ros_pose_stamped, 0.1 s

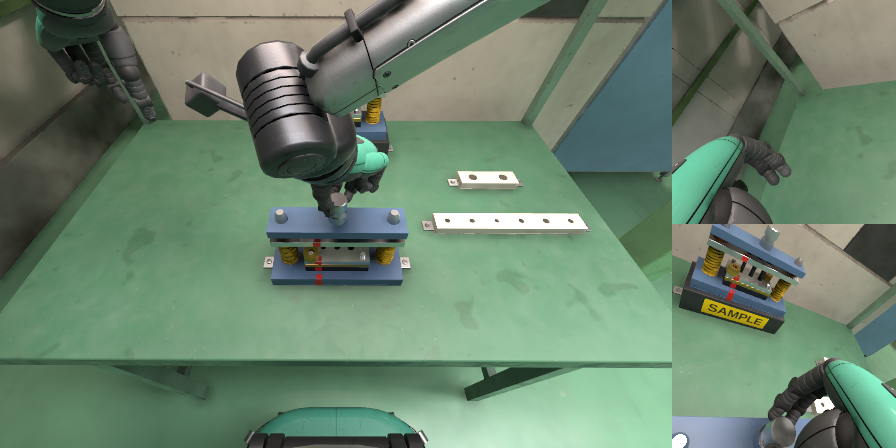R 410 1 175, 4 3 -100, 87 -49 2, 19, tips 14 28 124, 24 60 126, 5 64 126, -10 43 56, -22 42 51. L 522 284 260, -1 1 -100, -71 -71 0, 62, tips 15 -8 124, 23 -85 125, 6 -86 126, -10 -40 66, -21 -39 60. Base. Head 0 44. Camera 137 0 464, 62 0 -78, 0 -100 0
right_pose: {position: {x: 0.4095, y: 0.0005, z: 0.1749}, orientation: {x: -0.862, y: -0.506, z: -0.026, w: 0.004}}
right_gripper: {position: 0.0190}
right_thumb: {thumb_x: 0.0144, thumb_y: 0.0280, thumb_z: 0.1244}
right_index: {index_x: 0.0244, index_y: 0.0603, index_z: 0.1261}
right_middle: {middle_x: 0.0055, middle_y: 0.0638, middle_z: 0.1255}
right_ring: {ring_x: -0.0100, ring_y: 0.0433, ring_z: 0.0557}
right_little: {little_x: -0.0219, little_y: 0.0418, little_z: 0.0506}
left_pose: {position: {x: 0.5220, y: 0.2843, z: 0.2601}, orientation: {x: -0.924, y: 0.382, z: 0.005, w: 0.002}}
left_gripper: {position: 0.0623}
left_thumb: {thumb_x: 0.0150, thumb_y: -0.0081, thumb_z: 0.1243}
left_index: {index_x: 0.0234, index_y: -0.0853, index_z: 0.1255}
left_middle: {middle_x: 0.0060, middle_y: -0.0856, middle_z: 0.1256}
left_ring: {ring_x: -0.0097, ring_y: -0.0398, ring_z: 0.0661}
left_little: {little_x: -0.0212, little_y: -0.0386, little_z: 0.0600}
base: {forward: 0.0000, left: 0.0000, turn_left: 0.000}
head: {pan: 0.001, tilt: 0.771}

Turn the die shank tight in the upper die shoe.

right_pose: {position: {x: 0.4071, y: 0.0000, z: 0.1761}, orientation: {x: -0.960, y: -0.279, z: -0.019, w: 0.003}}
right_gripper: {position: 0.0040}
right_thumb: {thumb_x: 0.0181, thumb_y: 0.0487, thumb_z: 0.1183}
right_index: {index_x: 0.0219, index_y: 0.0476, index_z: 0.1212}
right_middle: {middle_x: 0.0054, middle_y: 0.0519, middle_z: 0.1205}
right_ring: {ring_x: -0.0104, ring_y: 0.0429, ring_z: 0.0557}
right_little: {little_x: -0.0212, little_y: 0.0410, little_z: 0.0514}
left_pose: {position: {x: 0.5216, y: 0.2842, z: 0.2604}, orientation: {x: -0.924, y: 0.382, z: 0.004, w: 0.002}}
left_gripper: {position: 0.0625}
left_thumb: {thumb_x: 0.0149, thumb_y: -0.0075, thumb_z: 0.1249}
left_index: {index_x: 0.0235, index_y: -0.0851, index_z: 0.1255}
left_middle: {middle_x: 0.0060, middle_y: -0.0855, middle_z: 0.1256}
left_ring: {ring_x: -0.0097, ring_y: -0.0399, ring_z: 0.0661}
left_little: {little_x: -0.0210, little_y: -0.0386, little_z: 0.0601}
base: {forward: -0.0001, left: 0.0001, turn_left: 0.000}
